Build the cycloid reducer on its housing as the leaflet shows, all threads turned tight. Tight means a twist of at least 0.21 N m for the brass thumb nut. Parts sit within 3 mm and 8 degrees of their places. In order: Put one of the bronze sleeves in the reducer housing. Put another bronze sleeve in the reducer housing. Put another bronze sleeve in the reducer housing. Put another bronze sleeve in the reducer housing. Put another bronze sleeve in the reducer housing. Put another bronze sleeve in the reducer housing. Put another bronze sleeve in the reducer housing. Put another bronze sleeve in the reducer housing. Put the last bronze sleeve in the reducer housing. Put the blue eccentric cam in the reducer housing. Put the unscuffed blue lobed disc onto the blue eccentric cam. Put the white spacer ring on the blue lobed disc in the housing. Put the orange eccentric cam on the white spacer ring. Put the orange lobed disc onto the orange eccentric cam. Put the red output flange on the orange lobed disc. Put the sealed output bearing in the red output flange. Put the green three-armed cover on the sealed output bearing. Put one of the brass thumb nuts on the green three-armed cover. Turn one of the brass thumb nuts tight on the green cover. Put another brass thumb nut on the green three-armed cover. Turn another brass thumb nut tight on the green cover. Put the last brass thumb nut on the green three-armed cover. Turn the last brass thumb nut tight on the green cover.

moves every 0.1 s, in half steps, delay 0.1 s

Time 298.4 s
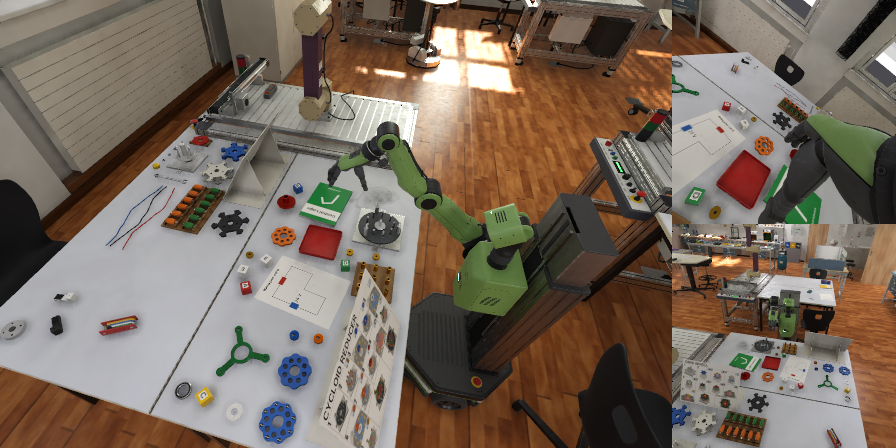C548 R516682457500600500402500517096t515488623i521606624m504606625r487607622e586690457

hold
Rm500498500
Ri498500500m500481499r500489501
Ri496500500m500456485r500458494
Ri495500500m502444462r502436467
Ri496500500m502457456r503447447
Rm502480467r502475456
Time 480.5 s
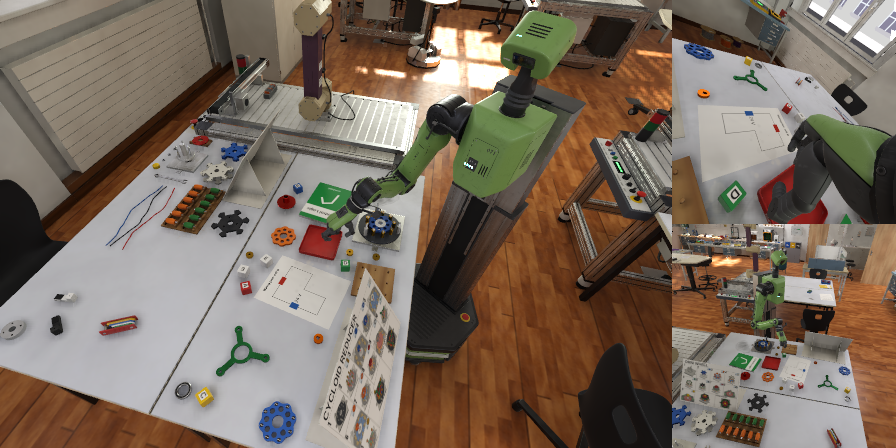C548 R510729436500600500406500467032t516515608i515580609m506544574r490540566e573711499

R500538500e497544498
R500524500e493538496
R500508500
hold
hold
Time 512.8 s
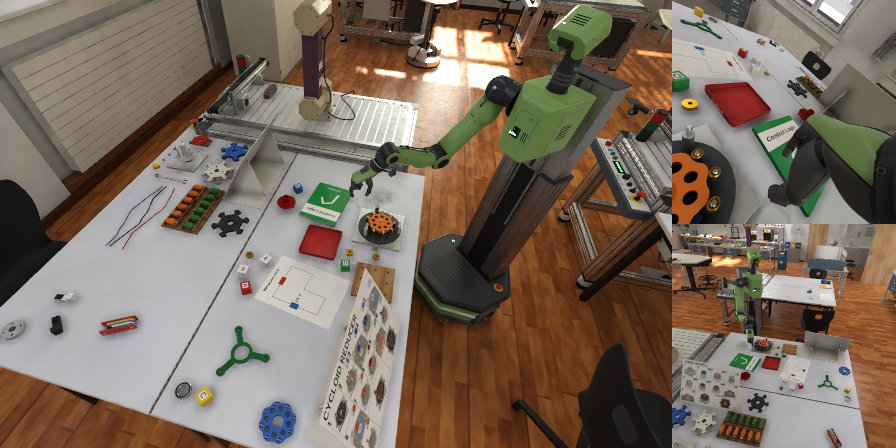C548 R532737509500600499401500489029t515516624i515577626m506543574r490540566e618712546

R497498508
hold
hold
R500500500
B500500501
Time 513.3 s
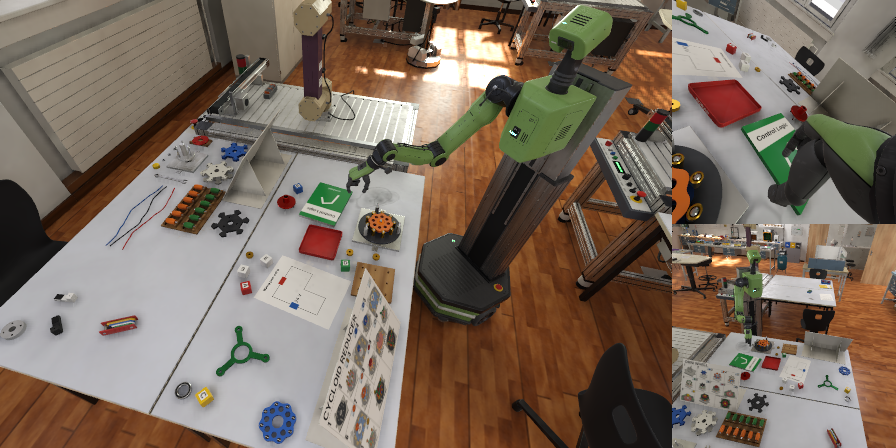C548 R530736512500600500400500493029t515516624i515577626m506543574r490540566e616711547

B500500509
B500500525
R499500497 B500500544
R501500496 B500500559
R501500496 B500500568
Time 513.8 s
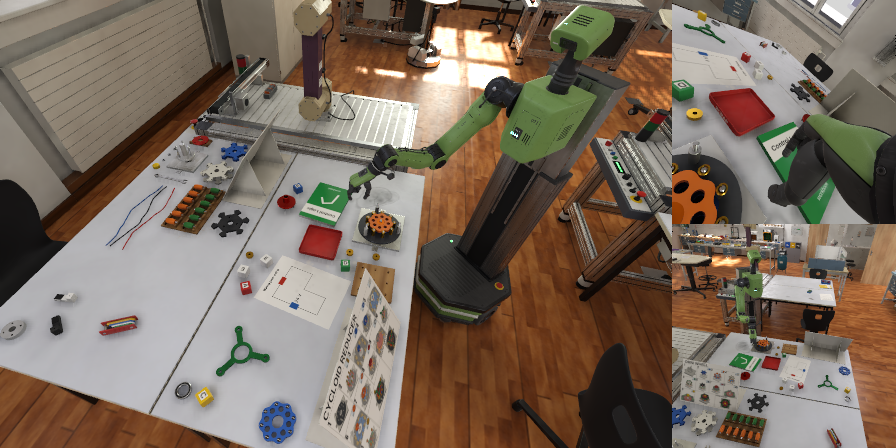C548 R531736497500600500401500485029t515516624i515577626m506543574r490540566e614711542

B500500570
B499500565
B499500556
B499500542
B499500524
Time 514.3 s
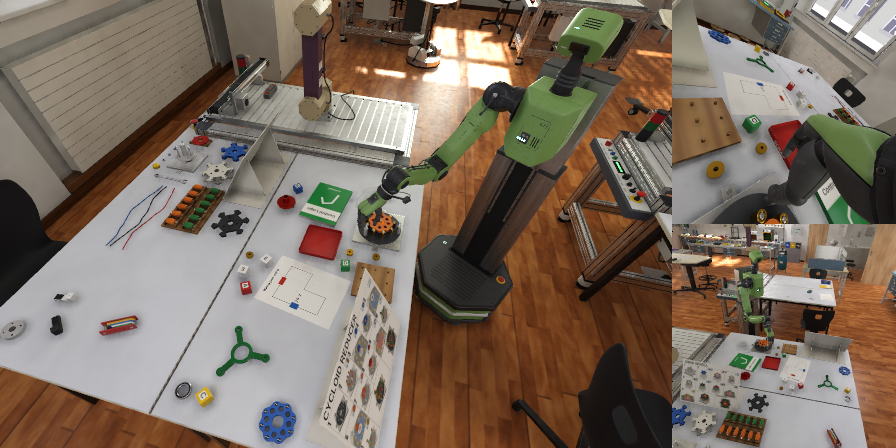C548 R540736460500600500407500463029t515516624i515577626m506543574r490540566e611711522

R499500502 B502500505
B511500491
R499500502 B523500477
B536499462
B547497449
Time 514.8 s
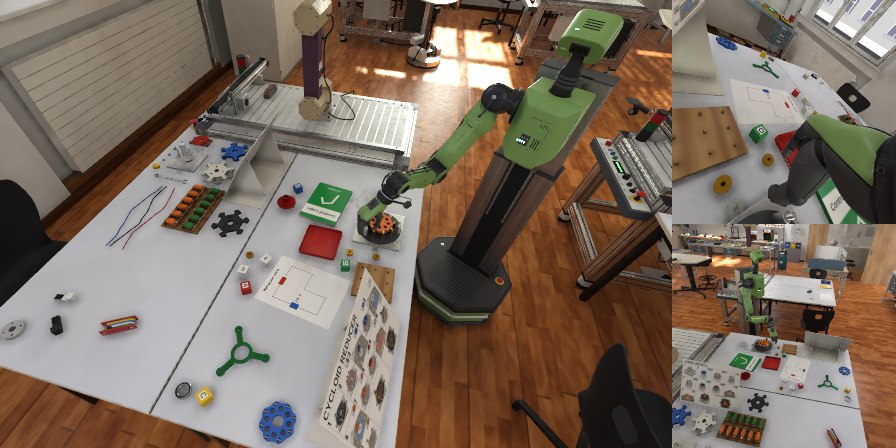C548 R536736456500600500407500462029t515516624i515577626m506543574r490540566e608711516

R497504501500500500500 B557496442
B563495438
R499500502 B567495436
B568495437
B567495439
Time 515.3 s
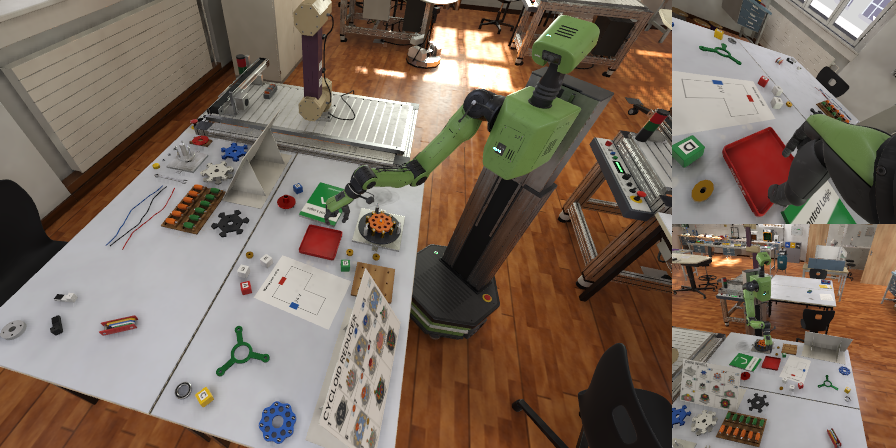C548 R505736467500600500402500481029t515516624i515577626m506543574r490540566e588711513

B563495443
R500500500 B555495451
B546496461
B535497473
B523498485
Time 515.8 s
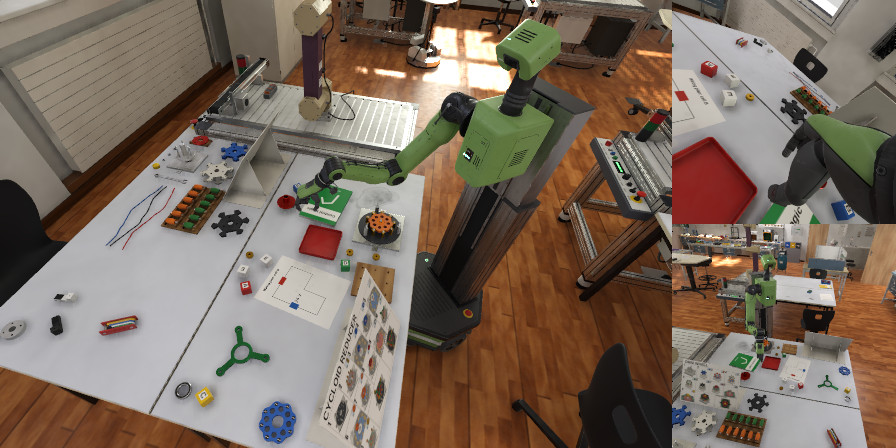C548 R477737484500600500400500499029t515516624i515577626m506543574r490540566e567711514

R504498498 B511498495
hold
R503496499
hold
hold
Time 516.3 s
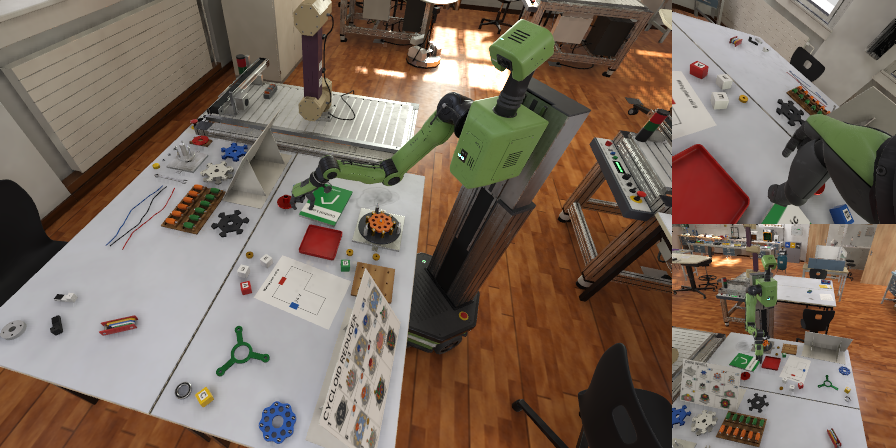C548 R474736484500600500400500500029t515516624i515577626m506543574r490540566e562711513

hold
hold
hold
R491508503509488501500t500505500i500495500 B500500500
R479518506516476501500
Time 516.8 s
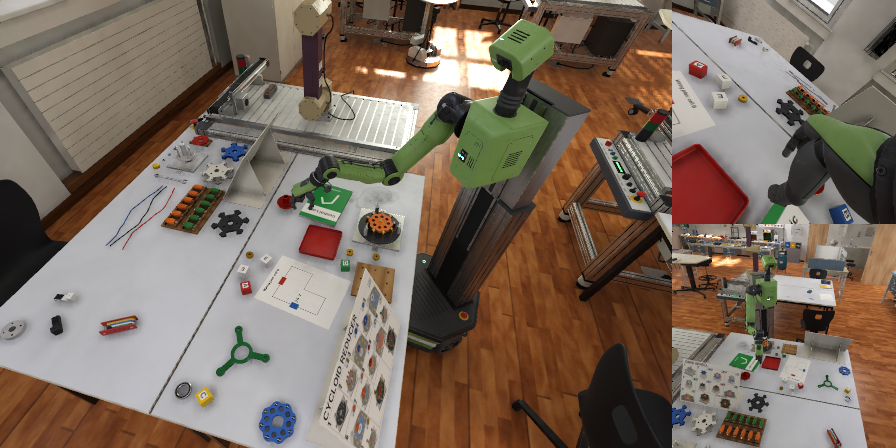C548 R474736484500600500400500500029t515516624i515577626m506543574r490540566e562711513

R477524506522470503500
R477524506522468503500t500504500i500495499r500500499
R478524507524468504500t500501500i500499500r500499500
R478522507523468506500t500504499i500495499r500500499
R478524507522470507500t500499500i500501500r500500501
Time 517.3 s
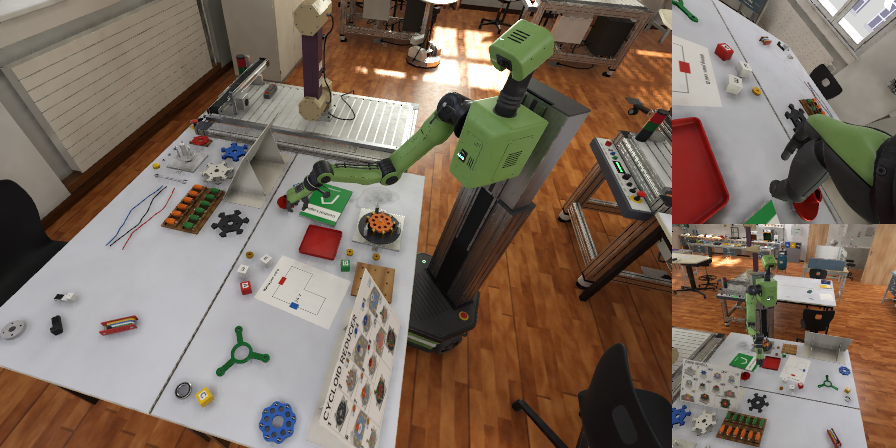C548 R467742487495598519404500473020t515522624i515571625m506543574r490540566e560710512

R478526507521470509500
R478526507521470512500
R480528508521470512500
R479530510521470512500
R479532510522472514500
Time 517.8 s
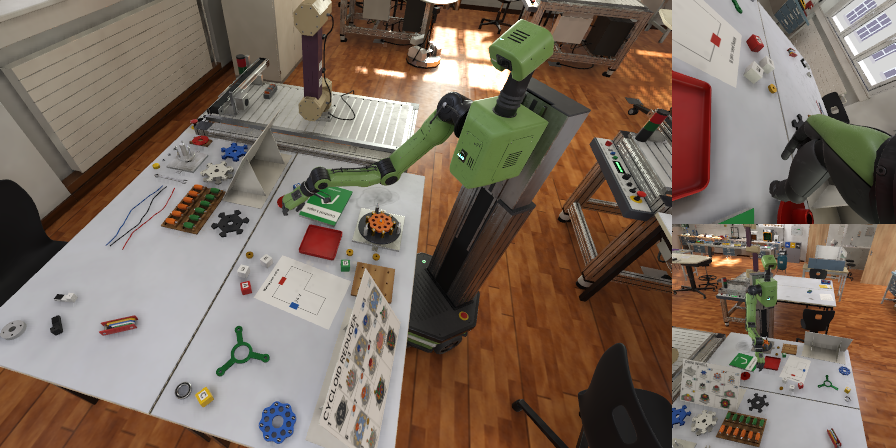C548 R461749489479592534414500448021t515522624i515572625m506543574r490540567e559709511

R480532508521472516500
R486532507519476515500
R492520504512484511500
hold
hold
